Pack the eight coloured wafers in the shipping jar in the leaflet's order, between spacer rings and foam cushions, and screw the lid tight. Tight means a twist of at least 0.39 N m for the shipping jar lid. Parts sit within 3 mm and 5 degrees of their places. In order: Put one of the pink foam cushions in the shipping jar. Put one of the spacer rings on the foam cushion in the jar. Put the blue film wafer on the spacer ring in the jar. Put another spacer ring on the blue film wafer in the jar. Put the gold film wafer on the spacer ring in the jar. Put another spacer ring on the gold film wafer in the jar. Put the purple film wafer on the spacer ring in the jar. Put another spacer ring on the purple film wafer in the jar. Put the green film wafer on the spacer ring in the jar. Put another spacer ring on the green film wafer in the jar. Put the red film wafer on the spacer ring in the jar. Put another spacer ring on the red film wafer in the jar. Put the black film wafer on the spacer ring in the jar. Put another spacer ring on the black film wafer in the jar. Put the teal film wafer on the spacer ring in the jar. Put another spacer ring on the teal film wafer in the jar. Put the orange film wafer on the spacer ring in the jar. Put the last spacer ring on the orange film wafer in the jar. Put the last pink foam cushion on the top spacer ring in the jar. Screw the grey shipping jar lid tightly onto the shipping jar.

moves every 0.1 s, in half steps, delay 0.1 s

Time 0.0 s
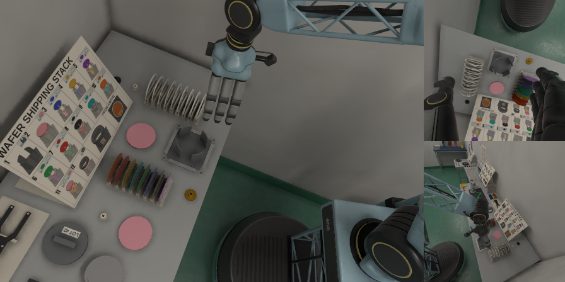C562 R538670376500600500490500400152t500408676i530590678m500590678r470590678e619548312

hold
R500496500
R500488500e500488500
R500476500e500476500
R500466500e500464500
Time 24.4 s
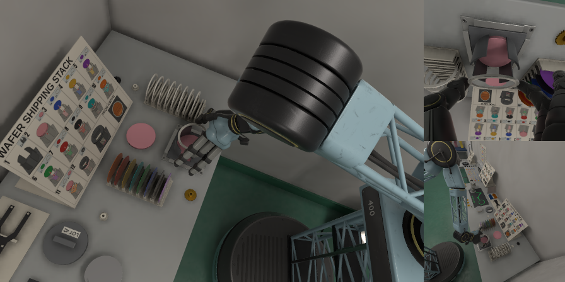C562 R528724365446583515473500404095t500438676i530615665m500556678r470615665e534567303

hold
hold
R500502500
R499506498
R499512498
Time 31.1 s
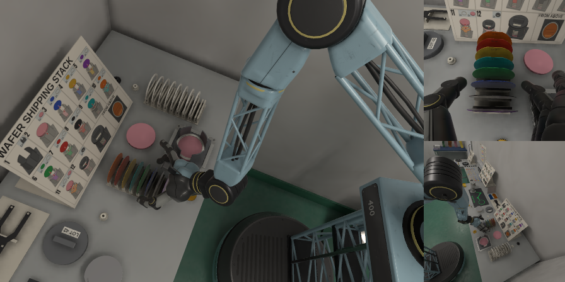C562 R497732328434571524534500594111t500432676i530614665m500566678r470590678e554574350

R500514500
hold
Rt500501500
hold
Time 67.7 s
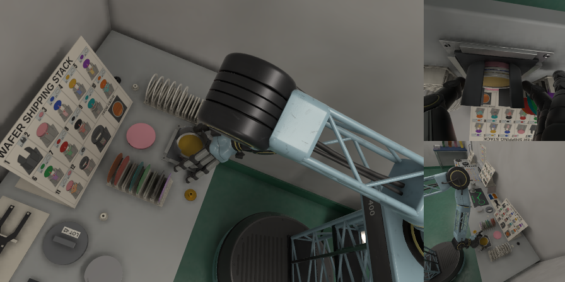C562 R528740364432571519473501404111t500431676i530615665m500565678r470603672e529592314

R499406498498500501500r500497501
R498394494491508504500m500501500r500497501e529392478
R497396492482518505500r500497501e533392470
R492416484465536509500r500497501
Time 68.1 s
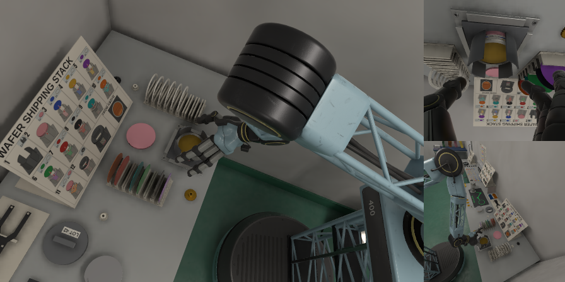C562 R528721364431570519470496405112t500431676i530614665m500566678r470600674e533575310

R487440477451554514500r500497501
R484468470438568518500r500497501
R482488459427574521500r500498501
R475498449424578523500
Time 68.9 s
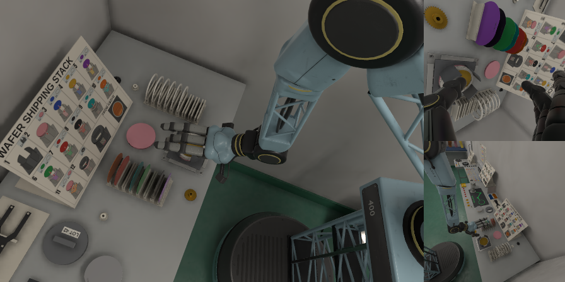C562 R520710346433571522429430506112t500431676i530614665m500566678r470595676e552547321

R471500440425578525500r500497501
R471500440425578525500r500497501
R472500441425578525500
R475500449426578526500
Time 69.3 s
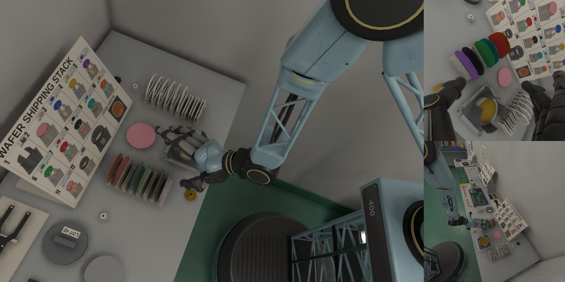C562 R514710334434571523466444575112t500431676i530614665m500566678r470592677e559546331

R480502456428578525500
R484516465437568521500
R488534475449554518500
R492560484466536514500
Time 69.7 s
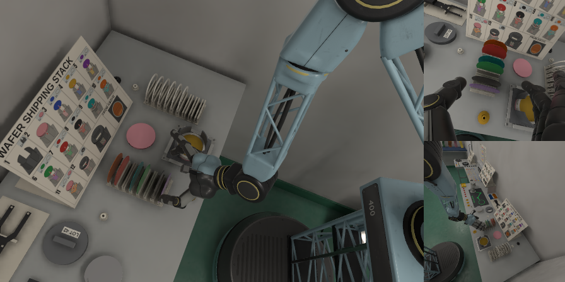C562 R510712325435572525521486597112t500431676i530614665m500566678r470592677e563551344

R495580493481520508500
R498590497492508503500
R501588497
R502568499
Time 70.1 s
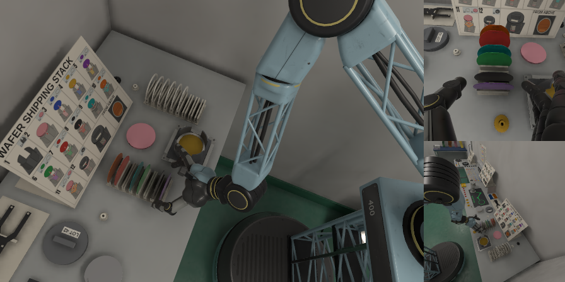C562 R508729324435572525535500594112t500431676i530614665m500566678r470592677e559571354

R503544501501498502500
R502520499
hold
R500500500
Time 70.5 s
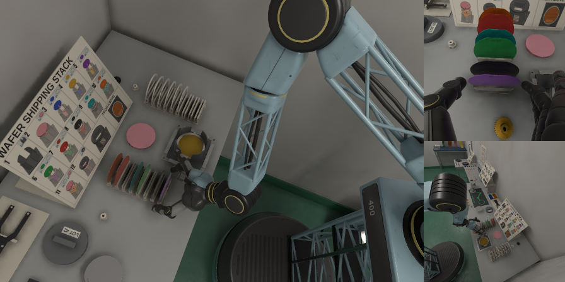C562 R509737324434571524534500594112t500431676i530614665m500566678r470592677e556582356

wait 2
R500498500
R498496501
R498496501
hold
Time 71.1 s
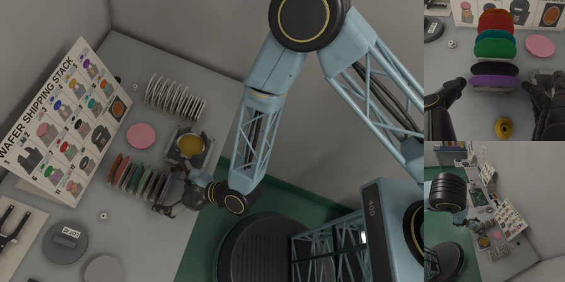C562 R509736324434571524534500594112t500431676i530614665m500566678r470592677e556582356

hold
Rt500503500m500497500
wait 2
Rt500503500m500497500
Rt500503500m500497500
Rt500503500
Rt500503500m500497500
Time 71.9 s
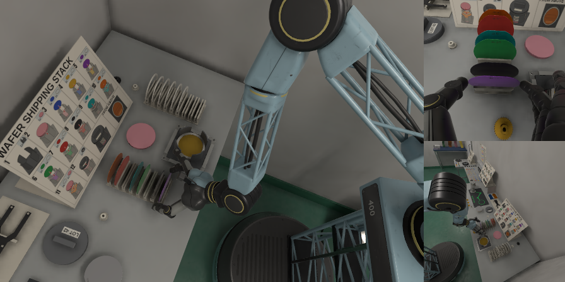C562 R508736324434571524534500594103t500435676i530614665m500562678r470592677e556582356

Rt500503500m500497500
Rt500503500
Rt500503500m500497500
Rt500503500
Rt500503500m500497500
R500498500t500503500
R500492500t500503500
R502480499
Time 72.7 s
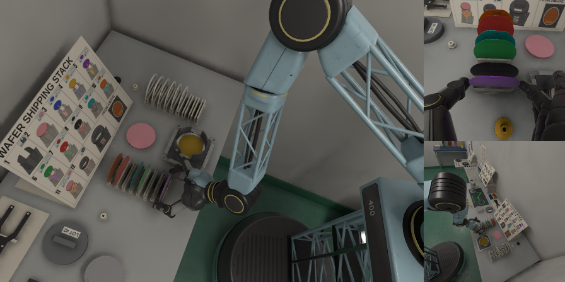C562 R508736324434571524534500594097t500439676i530614665m500559678r470592677e556582356

R502462499t500503500
R500446500
R500436500
R500430500502498499500
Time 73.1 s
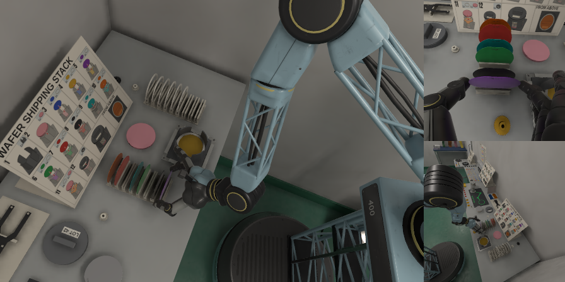C562 R509729324434571524534500594096t500439676i530614665m500559678r470592677e558574355

R502428503509488496500
R505434511520476491500
R509448520538456481500
R512464528554438476500
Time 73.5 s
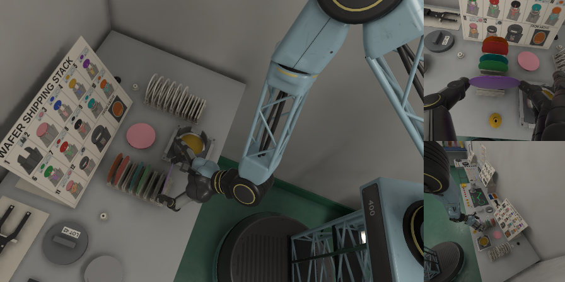C562 R509715325434571524526492596096t500439676i530614665m500559678r470592677e563557349

R516482538563424472500
R522494546568416468500
R524498556571414469500
R527498561569414470500
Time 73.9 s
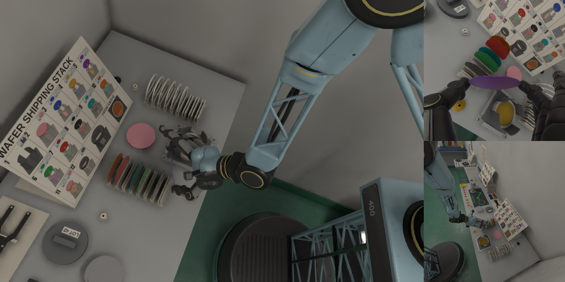C562 R513710332436574521471452583096t500439676i530614665m500559678r470592677e562544334

R530498562567414471500
R529498565567412471500
R529500565567412471500
R528500563566412472500
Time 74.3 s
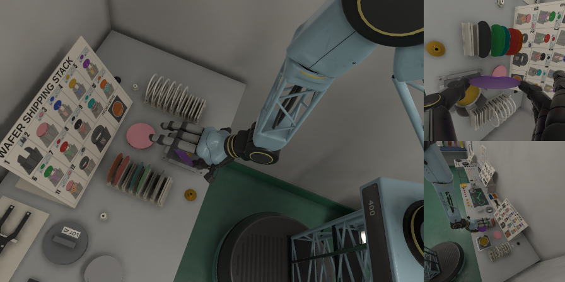C562 R519710345439577518425437518096t500439676i530614665m500559678r470592677e558541324

R526498560564410473500
R527502557564410473500
R521516549562412477500
R516534538557416478500
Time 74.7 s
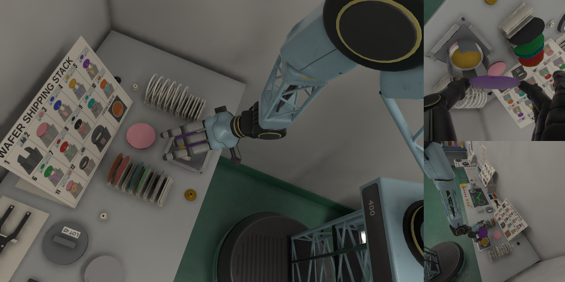C562 R525710358443581516429462440096t500439676i530614665m500559678r470592677e553543316

R512554528548430482500
R509566520534448486500
R506560513520472494500
R502542506511490498500
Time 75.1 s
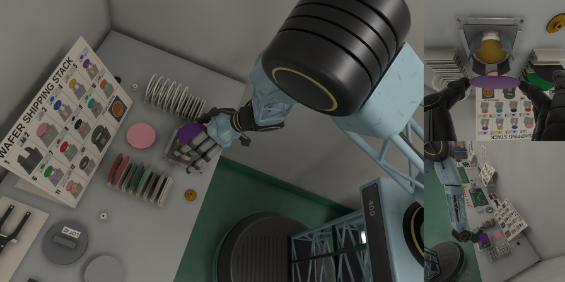C562 R528720364446583514469496405096t500439676i530614665m500559678r470592677e541558310

R501522502504498499500
hold
hold
hold
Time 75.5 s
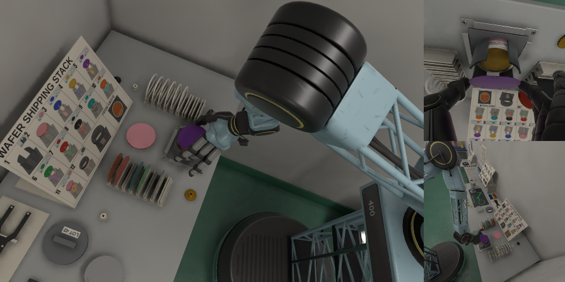C562 R528726365446583515474501403096t500439676i530614665m500559678r470592677e537566309

R499502498
R497504499
R498512501
R501518502
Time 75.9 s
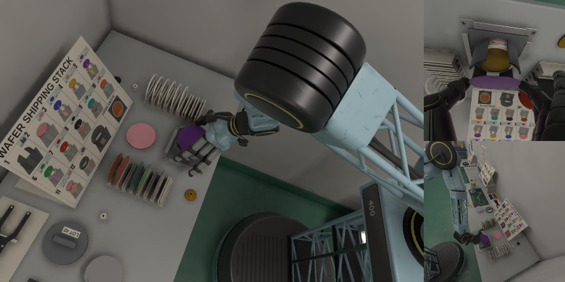C562 R528726365446583515474501404096t500439676i530614665m500559678r470592677e536566309

R502526499
R500530500
R500536500501500509500
R502542499503500515500
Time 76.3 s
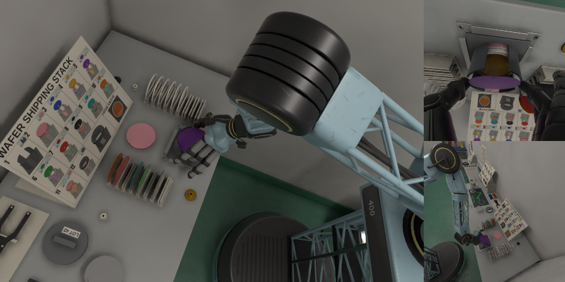C562 R528731365446583515474500404096t500439676i530614665m500559678r470592677e535571310

R504540499506500520500
R503534498506500523500
R504522499505500518500
R504514502503500512500
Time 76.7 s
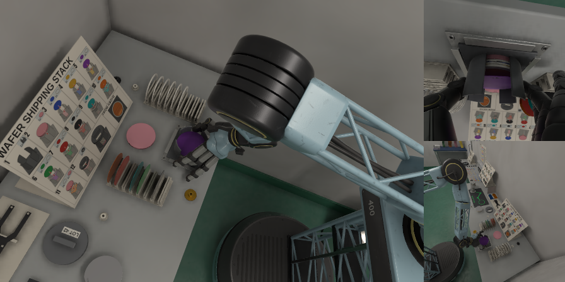C562 R528739365436575518474500404096t500439676i530614665m500559678r470592677e531585315

hold
hold
hold
hold
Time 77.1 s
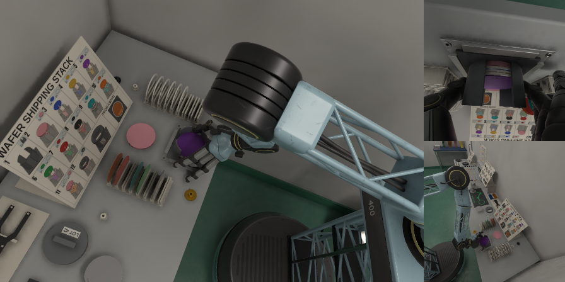C562 R528741365432571519474500404096t500439676i530614665m500559678r470592677e531590317

Rt500501500m500499500
R499498498t500499500m500499500
Rm500501500
R500496500t500499500
R500484500t500499500m500502500
R500466500t500498500i500501500m500502500r500502499
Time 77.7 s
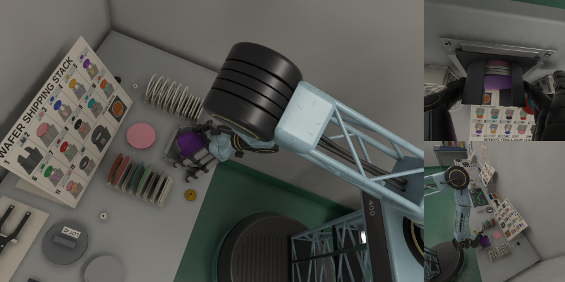C562 R528741365432571519474500404098t500438676i530614665m500560678r470592677e531590317

R502434499t500495500i500501499m500505500r500504498
R500408500498502501500t500494500i500505496m500506500r500518491
R501396504489510502500i500506494r500520489
R498402511479522505500i500508494r500517490
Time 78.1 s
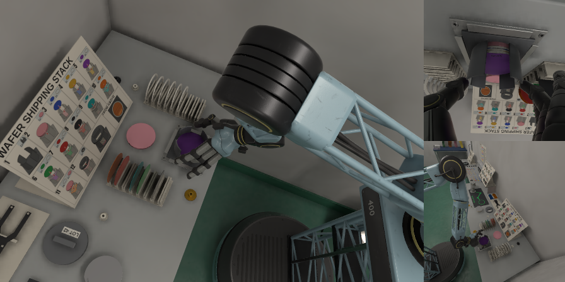C562 R528728365432571519473500404106t500435676i530616664m500564678r470598675e534577314

R495428521463540510500t500498500r500515490
R492456527448556516500i500503498r500511492
R492480537438566518500r500509493
R492492544433570519500i500501499
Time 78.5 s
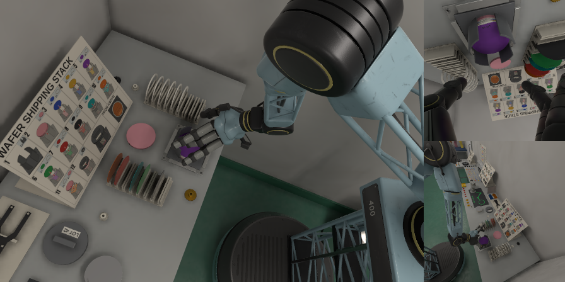C562 R527713368432571520449475418111t500432676i530624658m500567678r470620661e546557320

R491498550431572520500r500505496
R488498554431572520500r500503497
R489498558431572520500
R489498558431572520500
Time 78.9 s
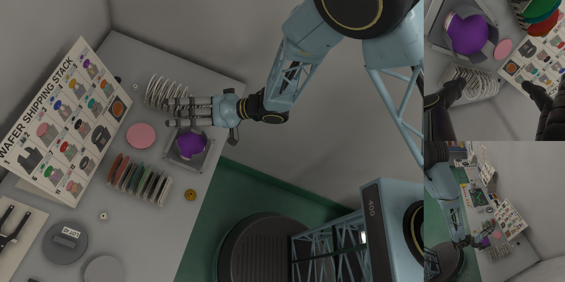C562 R525712378433571521426438474111t500432676i530625657m500567678r470624658e561550339

R489498558433574522500
R487498559433574522500
R489500558433572522500
R489500558432574525500
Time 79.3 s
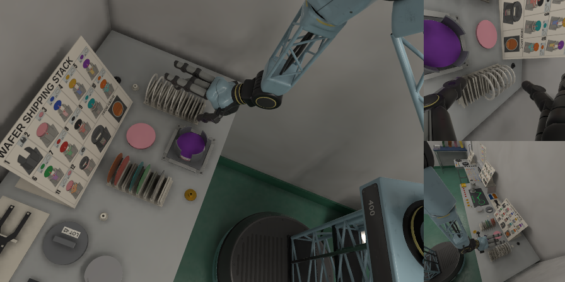C562 R522712390434571523442432545112t500432676i530625657m500567678r470625657e577548355

R491500554430576526500
R492500549429578527500
R495502542432576525500
R495510532440564522500
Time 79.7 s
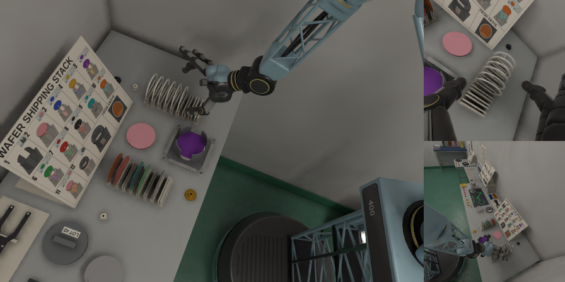C562 R520712402434571524493463592112t500432676i530625657m500567678r470625657e596551371

R493524522454550517500
R497550514472532512500
R497572507486516507500
R500584500
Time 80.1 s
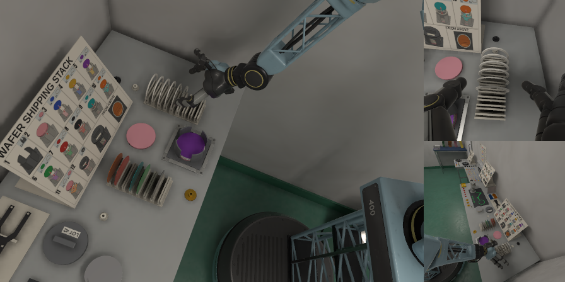C562 R519717407435572524532497595112t500432676i530625657m500567678r470625657e607560381

R503580501
R502560499e473552511
R500538500e482532505
R499518498
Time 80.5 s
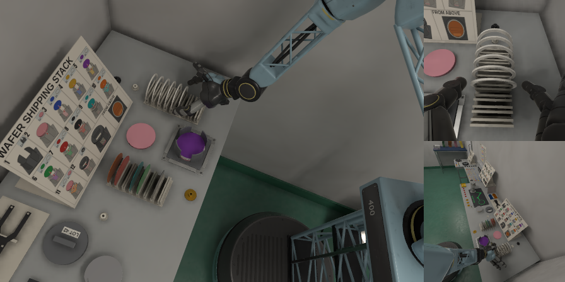C562 R519733408434571524534500594112t500432676i530625657m500567678r470625657e605575387

hold
hold
hold
hold
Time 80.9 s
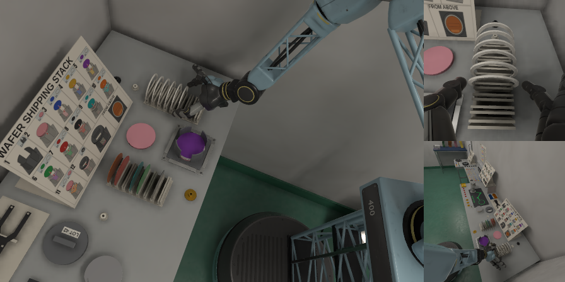C562 R519735408434571524534500594112t500432676i530625657m500567678r470625657e604577387

Rm500499500
R500502500t500504500m500495500
R500504500t500507500m500494500
Rt500510500m500494500
Rt500503500m500494500
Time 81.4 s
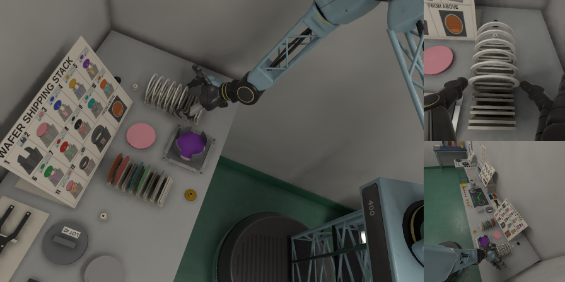C562 R519736408434571524534500594103t500436676i530625657m500562678r470625657e604577387

Rm500495500
Rt500496500i500499500m500497500r500499501
Rt500499500i500497503m500496500r500495504
Rt500502500i500494505m500495500r500493506
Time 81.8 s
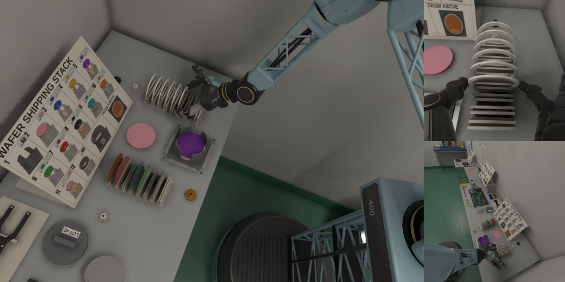C562 R519736408434571524534500594098t500436676i530624658m500558678r470625657e604577387

Rt500504500i500493506m500495500r500493506
Ri500496503r500494505
R500490500m500495500
R502478499r500497502
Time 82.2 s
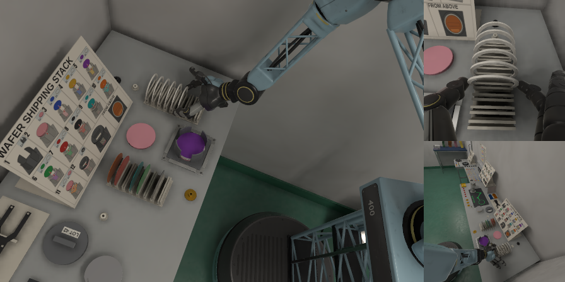C562 R519736408434571524534500594095t500437676i530614666m500556678r470617664e604577387

R502458499
R499440498i500505496
R499428498
R501426497503496498500
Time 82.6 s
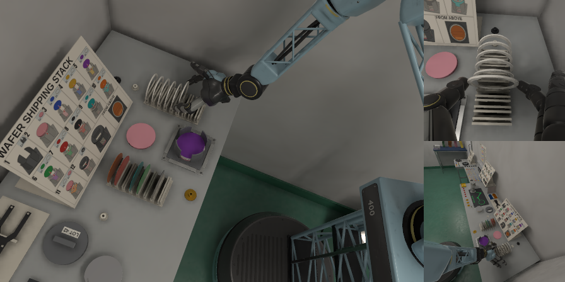C562 R519726408434571524534500594095t500437676i530615665m500556678r470614665e605570385

R503434493513484494500
R501444487525470488500
R503464476543450481500
R503480469555434474500
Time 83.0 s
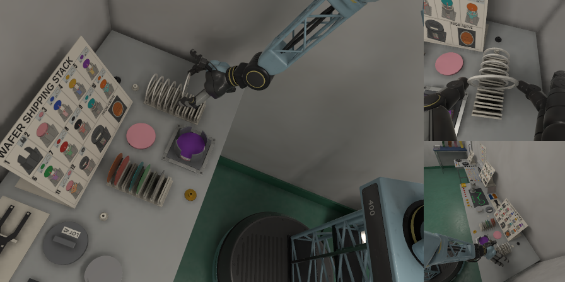C562 R519713406435572524519486597095t500437676i530616664m500556678r470614665e606557379

R506494459560426471500
R507496457561426473500
R509500450558428475500
R508498448556428476500
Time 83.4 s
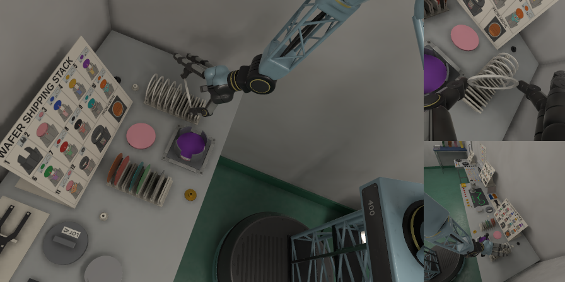C562 R521712397437574521464447577095t500437676i530616664m500556678r470614665e590548365

R509500446555428474500
R509500443557426473500
R510500440558426475500
R511500442556424476500
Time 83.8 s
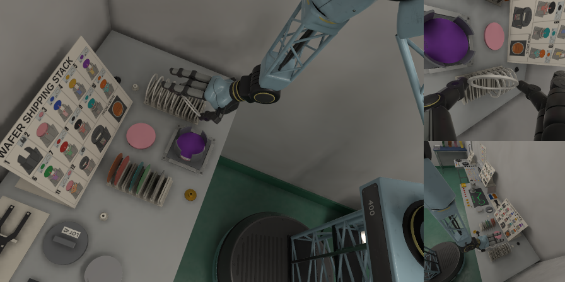C562 R523712386439577519426436521095t500437676i530616664m500556678r470614665e574545350

R509500443556424476500
R511502444556422476500
R511502444556420476500e429514399
R511508452556418476500
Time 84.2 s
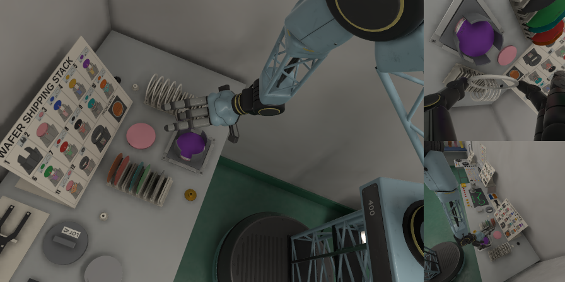C562 R526712374442580517424455453095t500437676i530616664m500556678r470614665e559545331

R508518458557416478500
R506536467550424481500
R505554475538440484500
R504558485525462490500
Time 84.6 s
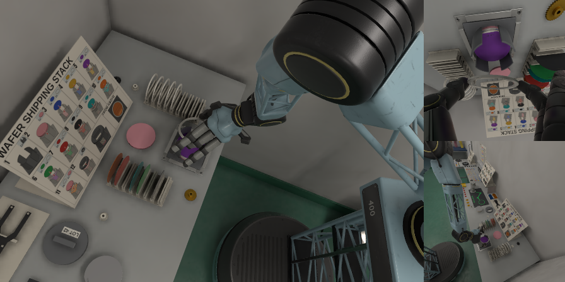C562 R528717366445582515462491408095t500437676i530616664m500556678r470614665e544553312

R503548493514482495500
R501530497
hold
R500502500
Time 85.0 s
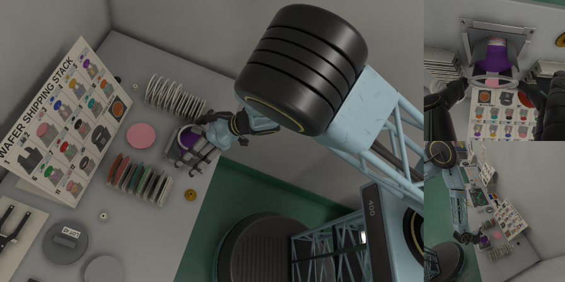C562 R528725364446583515474500404095t500437676i530616664m500556678r470614665e536565308

R500500500500500500500
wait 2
R502502499
R502508499
R500516500
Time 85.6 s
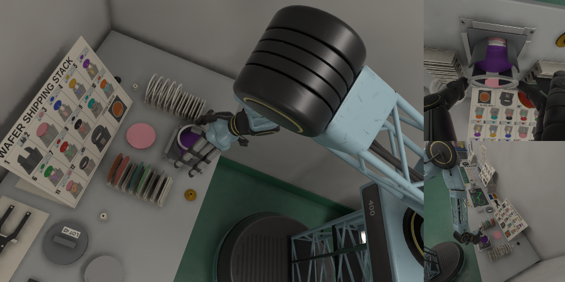C562 R528726364446583515474500404095t500437676i530616664m500556678r470614665e536566308

R500522500
R500526500
R502532499501500504500
R502540499503500512500
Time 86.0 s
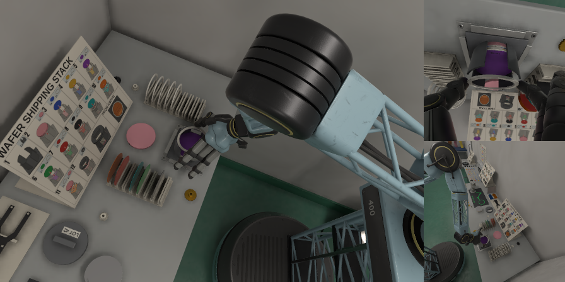C562 R528730364446583515474500404095t500437676i530616664m500556678r470614665e534570309

R502542499506500520500
R504538499507500524500
R504528499507500522500
R503518501506500515500
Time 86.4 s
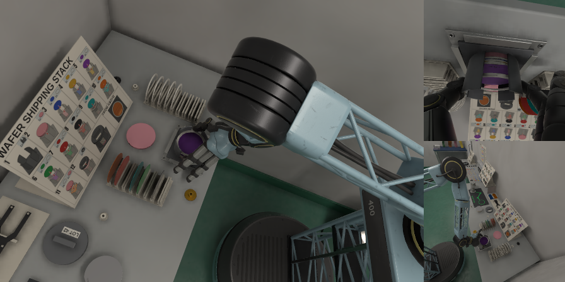C562 R528738364437576517473500404095t500437676i530616664m500555678r470614665e531584313

R502508499
R502504499501500504500
hold
hold
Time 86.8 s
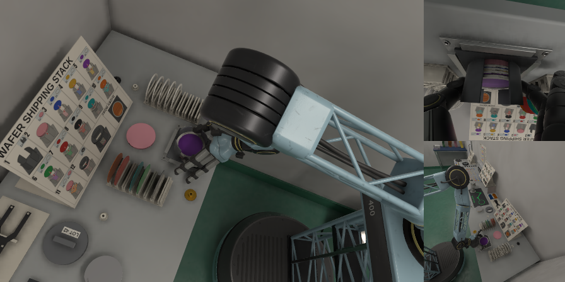C562 R528740364432570519473501404095t500437676i530616664m500555678r470614665e530591315

R500500500
Rt500502500i500501499m500498500
R500498500t500501500i500501500m500500501
Rt500499500m500501500
Ri500501499
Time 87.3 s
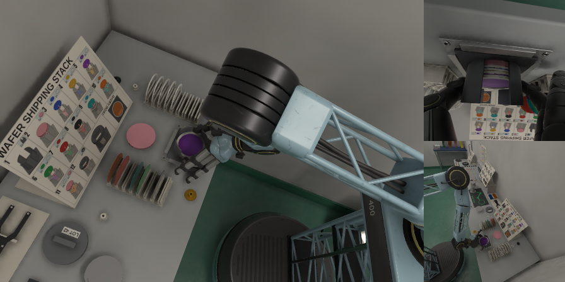C562 R528740364431570519473500404096t500437676i530615665m500556678r470614665e530591315

R500492500t500498500i500500501m500501500
R500478500t500498500i500498502
R500450500t500495500i500501500m500505500r500501500
R500420500t500493500i500505496m500509500r500505496
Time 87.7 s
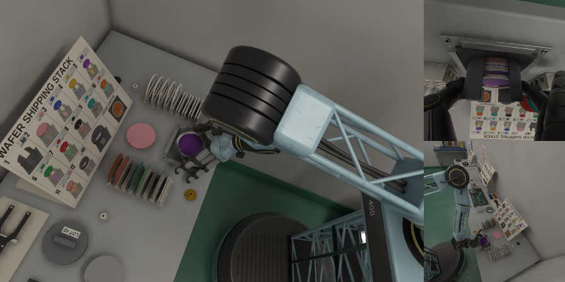C562 R528738364431570519473500404099t500435676i530615665m500558678r470614665e530589315

R499400498494506502500t500495500i500507494r500507494e522402468
R495396493485514503500t500498500i500506495e529392461
R487408487471528507500t500501500i500505496r500505495e536396471
R479432483455548512500t500501500i500505496
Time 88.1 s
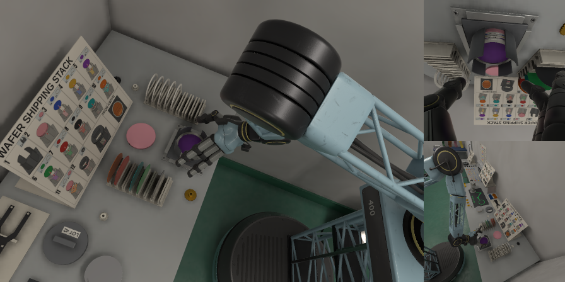C562 R528719363432570519469496405112t500430676i530619662m500566678r470616664e535570309

R471460476441564516500i500504496
R465482470431574520500
R459494460425578522500
R451498456425578522500r500506495
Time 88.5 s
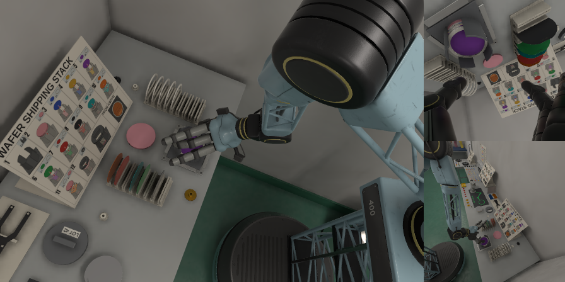C562 R522710359432570521436458436111t500431676i530623658m500566678r470616664e545552312

R447498451425578522500
R445498448424578523500
R445498448425578525500r500505496
R446498449426578523500r500505496
